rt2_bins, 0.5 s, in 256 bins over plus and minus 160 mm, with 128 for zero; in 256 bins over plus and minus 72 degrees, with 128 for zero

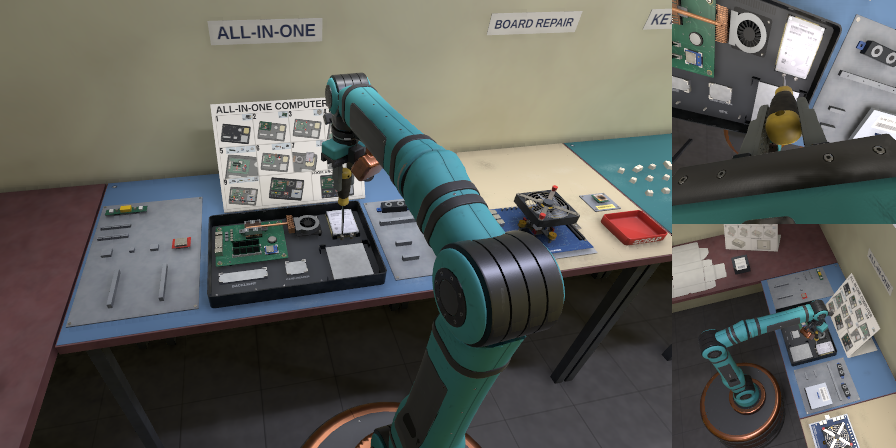R 559 112 184, -1 0 -100, 61 -79 0, 31. Camera -293 213 786, 75 -8 -65, -7 -100 3

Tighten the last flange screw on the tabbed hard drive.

0 128 126 134 128 127 210 205
